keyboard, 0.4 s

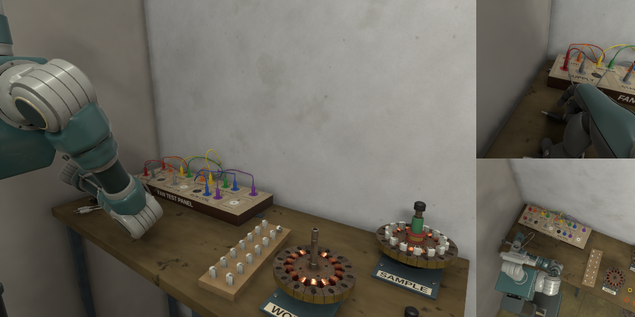R -499 423 1039, -25 85 45, 70 -16 70, 41, tips 16 8 118, 15 85 118, 7 44 74, -10 40 66, -21 39 60. Base. Camera 439, -1 28 96, 100 3 0

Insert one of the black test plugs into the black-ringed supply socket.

> w3 k1 j1 x15 thumb 4 14 -11 index 2 -12 -10
